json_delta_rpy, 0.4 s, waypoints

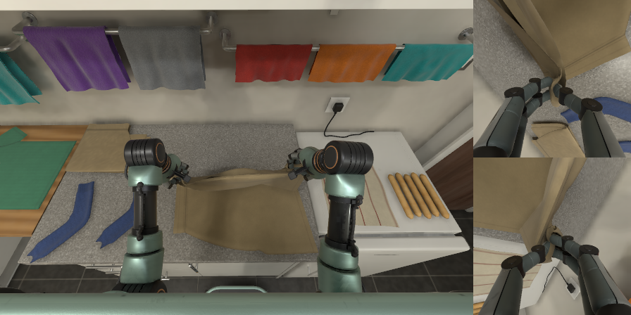R 488 -185 359, 49 16 -86, 72 48 50, 0, tips 0 -7 145, 12 4 146, -12 5 145. L 487 192 290, 29 -8 -95, -81 51 -29, 0, tips 0 8 145, 12 -7 148, -12 -5 147. Base. Head 0 54. Camera 127 0 909, 58 0 -81, 0 -100 0

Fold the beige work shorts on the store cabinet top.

{"right": {"position": {"x": -59.5, "y": -7.3, "z": -26.4}, "rotation": {"roll": -8.0, "pitch": 3.7, "yaw": 14.8}, "thumb": {"thumb_x": 0.0, "thumb_y": 27.5, "thumb_z": -17.8}, "index": {"index_x": 0.0, "index_y": -23.0, "index_z": -13.0}, "middle": {"middle_x": 0.0, "middle_y": -19.8, "middle_z": -10.8}}, "left": {"position": {"x": -37.4, "y": -3.0, "z": -16.2}, "rotation": {"roll": 3.5, "pitch": 1.4, "yaw": -16.1}, "thumb": {"thumb_x": 0.0, "thumb_y": -31.0, "thumb_z": -20.5}, "index": {"index_x": 0.0, "index_y": 26.4, "index_z": -14.7}, "middle": {"middle_x": 0.0, "middle_y": 23.2, "middle_z": -13.3}}, "base": {"forward": -0.1, "left": 0.2, "turn_left": 0.0}}
